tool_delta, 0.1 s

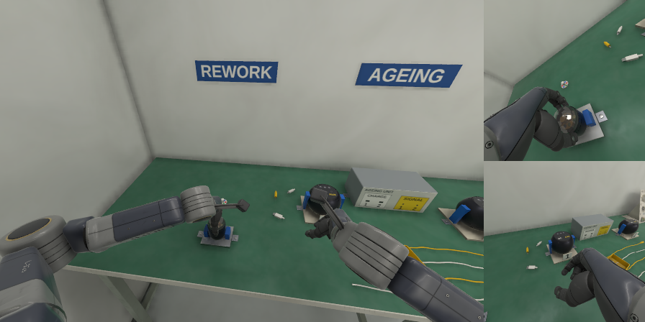R 193 434 324, -35 85 40, 75 0 66, 14, tips 15 26 125, 15 67 125, 6 43 75, -10 40 67, -22 39 60. L -85 522 412, 1 100 0, 3 0 -100, 52, tips 17 -12 125, 24 -79 126, 6 -79 125, -10 -42 56, -22 -42 51. Base. Camera 1374, 0 56 83, 100 0 0

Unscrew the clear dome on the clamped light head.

R500500500500500500501t500500500i500501500m500500500l501500500 L500502500500499448485t503465492i498520496m500519495r500500500l500500500 B500500500
